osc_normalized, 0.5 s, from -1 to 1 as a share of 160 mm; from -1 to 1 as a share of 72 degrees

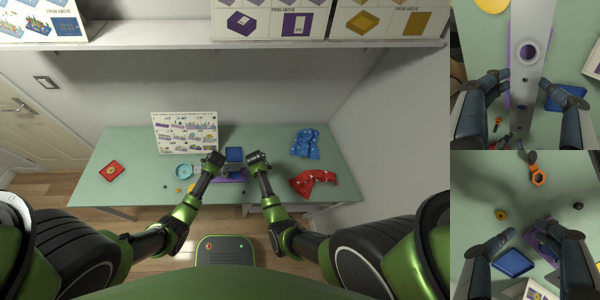R 539 -184 896, 0 1 -100, -82 57 1, 30, tips 0 -24 145, 12 23 147, -12 23 146. L 536 48 916, -1 0 -100, 100 8 -1, 42, tips 0 30 145, 12 -30 147, -12 -30 146. Base. Head 0 57. Camera 103 0 1795, 54 0 -84, 0 -100 0

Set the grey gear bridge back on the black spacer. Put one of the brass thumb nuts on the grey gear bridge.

[-0.001, -0.076, -0.020, -0.002, 0.000, -0.007, 0.53, 0.000, 0.000, 0.000, 0.000, 0.000, 0.000, 0.000, 0.000, 0.000, -0.004, -0.150, -0.182, -0.002, 0.001, -0.017, 0.56, 0.000, 0.000, 0.000, 0.000, 0.000, 0.000, 0.000, 0.000, 0.000, 0.000, 0.000, 0.000, 0.000, 0.000]
